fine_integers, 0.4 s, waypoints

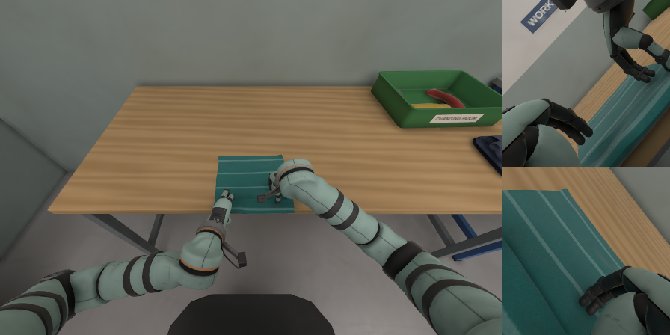R 455 -74 22, -12 -2 -99, 98 15 -12, 40, tips 13 13 105, 18 66 105, 3 66 105. L 398 64 37, 47 -6 -88, -87 11 -47, 48, tips 13 -9 105, 18 -69 106, 3 -70 105. Base. Head 0 43. Camera 151 0 541, 62 0 -78, 0 -100 0
45528,-7440,2151,-19938,-23274,1445,4031,1269,1292,10451,1771,6607,10540,325,6560,10537,39832,6357,3711,-18282,20788,-5240,4766,1260,-913,10495,1763,-6918,10573,338,-6962,10546,0,0,0,-6,7516

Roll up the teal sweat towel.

45523,-7449,2151,-19939,-23275,1443,4027,1256,1306,10451,1768,6604,10542,404,6564,10482,39659,6418,1703,-17779,20350,-5997,4778,1278,-913,10499,1759,-6933,10574,341,-6977,10549,-19,-1,0,-12,7515
